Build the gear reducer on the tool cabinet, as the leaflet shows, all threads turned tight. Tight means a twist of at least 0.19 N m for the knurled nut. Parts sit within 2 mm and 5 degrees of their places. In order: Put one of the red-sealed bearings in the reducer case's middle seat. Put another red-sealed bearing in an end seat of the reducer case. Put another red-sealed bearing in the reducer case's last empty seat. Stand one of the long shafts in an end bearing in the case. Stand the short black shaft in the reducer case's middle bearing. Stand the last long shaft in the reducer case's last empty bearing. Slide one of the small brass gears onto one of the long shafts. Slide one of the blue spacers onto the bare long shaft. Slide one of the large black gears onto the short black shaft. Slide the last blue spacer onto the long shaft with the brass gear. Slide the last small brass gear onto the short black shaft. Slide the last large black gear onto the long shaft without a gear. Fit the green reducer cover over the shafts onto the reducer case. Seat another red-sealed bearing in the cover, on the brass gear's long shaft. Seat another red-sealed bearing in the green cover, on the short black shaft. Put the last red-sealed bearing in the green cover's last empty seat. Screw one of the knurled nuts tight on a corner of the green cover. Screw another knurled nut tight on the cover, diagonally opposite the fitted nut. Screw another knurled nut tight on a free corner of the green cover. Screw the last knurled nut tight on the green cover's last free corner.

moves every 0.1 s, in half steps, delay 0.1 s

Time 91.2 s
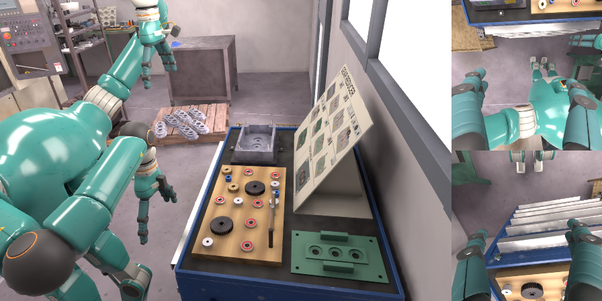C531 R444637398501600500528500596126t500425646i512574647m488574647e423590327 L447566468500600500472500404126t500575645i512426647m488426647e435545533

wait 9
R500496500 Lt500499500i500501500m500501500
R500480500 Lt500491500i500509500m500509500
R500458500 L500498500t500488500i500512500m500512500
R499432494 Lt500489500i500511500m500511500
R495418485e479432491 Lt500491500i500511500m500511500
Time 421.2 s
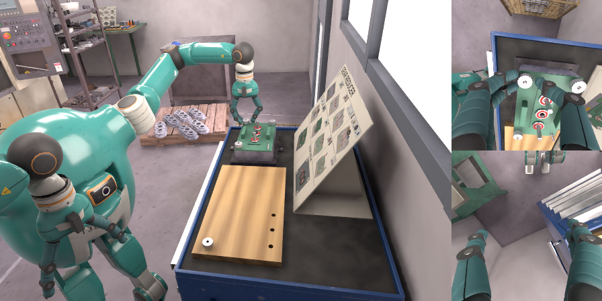C531 R423616349500600500559500581126t500425646i512574647m488574647e369577300 L509625505500600500600500498027t500522646i512478647m488479647e446575544

L499498502500390500500
L499498502500390500500e496492500
L499500502500390500500
L499502502500390500500e497492498
L497500501500390500500
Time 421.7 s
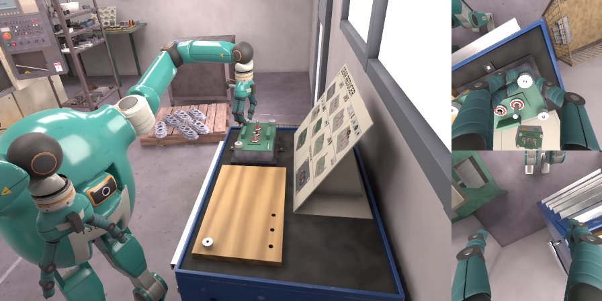C531 R423616349500600500559500581126t500425646i512574647m488574647e369577300 L509624505500600500554500584027t500522646i512478647m488479647e445572543

L498498499500390500500e497492498
L498500499500388500500
L498500499500392500500t500495500i500505500m500505500e497490498
L497500501500410500500t500494500m500506500
L500500500500434500500t500494500i500505500
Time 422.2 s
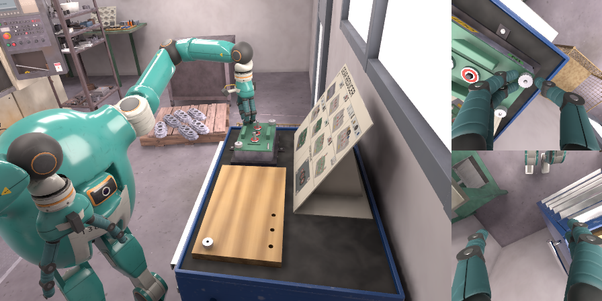C531 R423616349500600500559500581126t500425646i512574647m488574647e370577300 L508624505500600501458499591023t500520646i512480647m488480647e444569543

L500500500500464500500t500494500i500506500m500506500
L500500500t500496499i500503499m500503499
L500500500500498500500t500490496i500507497m500508497
Lt500484492i500512495m500512495
Lt500483491i500513494m500513494
L500500500498504499500t500482492i500514495m500514495
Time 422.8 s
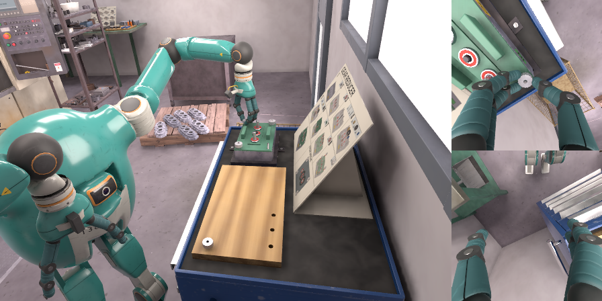C531 R423616349500600500559500581126t500425646i512574647m488574647e369577300 L508624505500600501438499578015t500516646i512483647m488484647e443568542

L500500500498526499500m500514495
L500498500500552500500e503512502
L503498499500578500500
L503500499500598500500
L503500499500608500500e507512504
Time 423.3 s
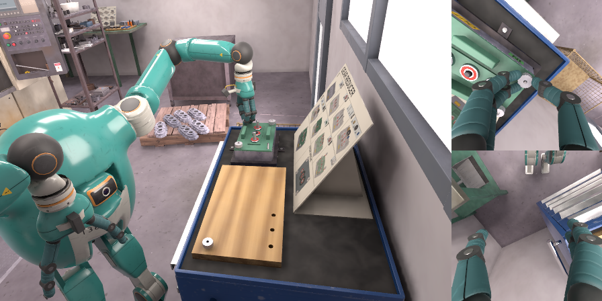C531 R423616349500600500559500581126t500425646i512574647m488574647e370577300 L509625505500600500469500595014t500516645i512484646m488485647e443570543

L503498499500610500500
L503500499500610500500
L501500498501610498500e505512503
L501498498501612498500
L501500498500612500500
